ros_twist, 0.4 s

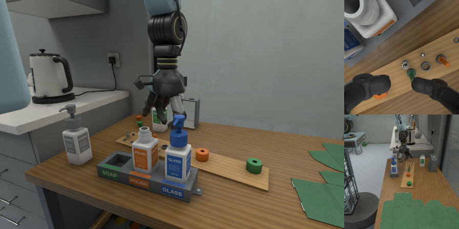R 600 -6 132, -1 0 -100, 65 76 0, 29, tips 0 -28 158, 30 122 160, 0 24 160, -30 120 162. Base. Camera 130 -193 339, 89 33 -32, 35 -94 0

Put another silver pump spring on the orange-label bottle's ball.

twist: {linear: {x: 0.042, y: -0.009, z: -0.104}, angular: {x: 0.00, y: -0.02, z: 0.35}}
gripper: {position: 0.029}
thumb: {thumb_x: 0.000, thumb_y: 0.000, thumb_z: 0.000}
index: {index_x: 0.000, index_y: 0.000, index_z: 0.000}
middle: {middle_x: 0.000, middle_y: 0.000, middle_z: 0.000}
ring: {ring_x: 0.000, ring_y: 0.005, ring_z: -0.006}
cmd_vel: {linear: {x: 0.000, y: 0.000}, angular: {z: 0.000}}
